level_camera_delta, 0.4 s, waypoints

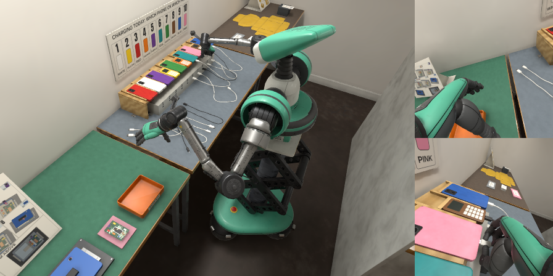R 31 904 1660, -24 95 18, 57 -1 82, 0, tips 13 36 105, 19 57 107, 7 45 63, -10 43 56, -22 42 51. L -172 810 768, 1 98 18, 100 0 -4, 96, tips 15 12 123, 21 -106 124, 4 -106 125, -13 -107 122, -28 -104 102. Base. Camera 1014, 5 72 70, 100 -6 0

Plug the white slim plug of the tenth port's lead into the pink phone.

R490500503501504500499t506515491i503484490m500500500r500500500l501499501 L497501501500500500500
